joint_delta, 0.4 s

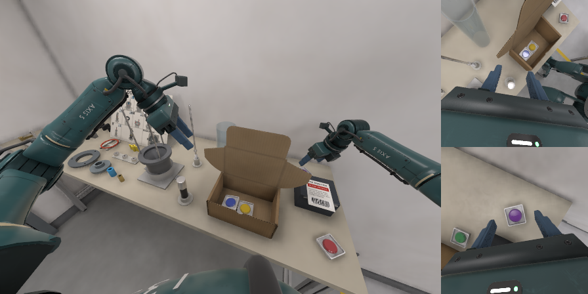R joints 74 35 -70 59 -103 71 -8, 654 -259 82, 30 18 -94, 48 -88 -2, 81. L joints 66 52 -37 112 -85 96 -13, 444 189 270, 19 -46 -87, -93 -38 0, 53. Torso joints 330. Base. Head 13 37. Camera 114 19 512, 78 17 -60, 22 -98 0

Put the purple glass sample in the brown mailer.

R487496497496495484500500 L500500500500500500500499 B500500500 E499500
